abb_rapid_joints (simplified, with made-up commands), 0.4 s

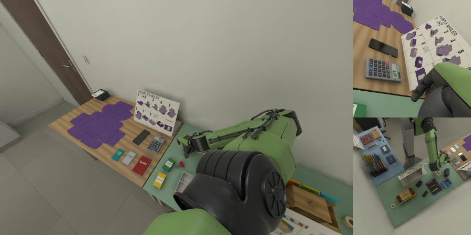R joints -48 72 129 -49 83, 318 -362 197, 4 -2 -100, 97 -26 4, 36, tips 15 12 124, 15 82 126, 6 43 74, -10 40 66. Torso joints 863. Base. Head -49 46. Camera 102 -61 840, 46 -52 -72, -75 -66 0
MoveAbsJ [-48.3,71.9,128.7,-49.0,82.8], v10, fine, tool0;
g_MoveTo 35.8;
Set_thumb [15.2,11.7,124.4];
Set_index [15.4,81.6,125.6];
Set_middle [6.5,43.4,74.0];
Set_ring [-10.1,40.1,65.9];
Set_torso [863.2];
Set_base [0.0,0.0,0.0];
Set_head [-48.8,45.9];

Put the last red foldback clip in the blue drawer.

MoveAbsJ [-51.2,73.3,132.0,-52.5,87.2], v60, fine, tool0;
g_MoveTo 36.0;
Set_thumb [15.3,11.5,124.4];
Set_index [15.4,81.8,125.6];
Set_middle [6.5,43.4,74.1];
Set_ring [-10.1,40.1,65.4];
